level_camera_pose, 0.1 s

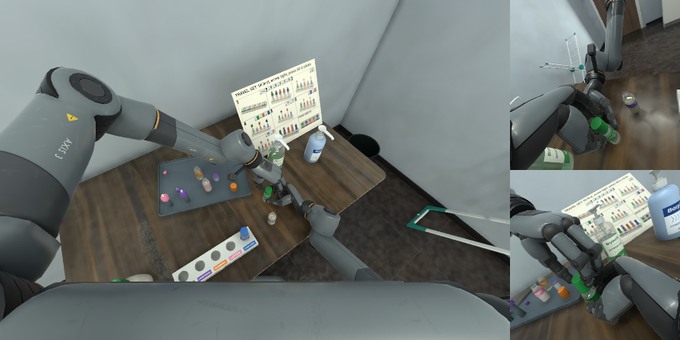R 54 687 333, -91 40 8, 9 0 100, 21, tips 14 28 123, 25 65 124, 6 64 125, -14 43 56. L 47 635 334, 0 100 -2, -98 0 20, 37, tips 16 -20 124, 26 -74 124, 6 -74 124, -13 -41 64. Base. Head 0 57. Camera 727, 0 84 55, 100 0 0
R513672333409540508509500600021t500500500i500500500m500500500r500500500 L512659334500600498402500520037t500500500i500500500m500500500r500500500 B500500500 E500500

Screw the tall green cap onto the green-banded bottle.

R513672333409540508509500600006t504527489i498486495m500488495 L512659334500600497402500520036t501500500i500501500r500501502
